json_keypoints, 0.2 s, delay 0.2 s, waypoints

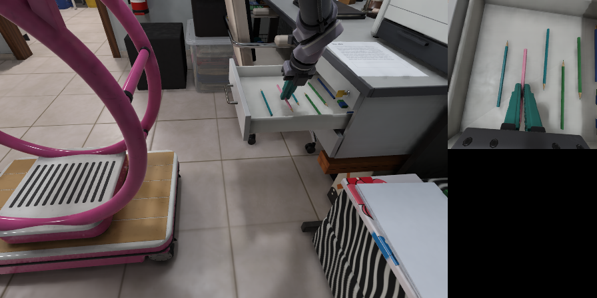R 812 22 45, 0 41 -91, 100 2 1, 6. Camera 548 -613 419, 7 73 -68, 100 -9 1
{"arm": {"points": [811.6, -27.0, 154.9, 799.0, 21.6, 45.2, 825.1, 22.2, 45.5]}}

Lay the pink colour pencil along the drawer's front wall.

{"arm": {"points": [773.9, -8.7, 155.8, 763.2, 39.2, 45.8, 783.5, 39.8, 46.0]}}
